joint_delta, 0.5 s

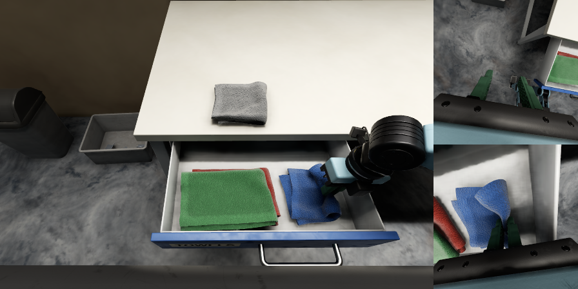R joints 123 64 -114 124 78 -66 61, 407 -282 713, 0 7 -100, 1 -100 -7, 9. L joints 144 79 -80 133 106 -103 56, 372 339 989, 17 0 -99, -1 -100 0, 49. Torso joints 313. Base. Head 0 56. Camera 214 0 1201, 56 0 -83, 0 -100 0

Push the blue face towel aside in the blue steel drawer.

R506472470493466483535497 L501499501499501499500500 E500500
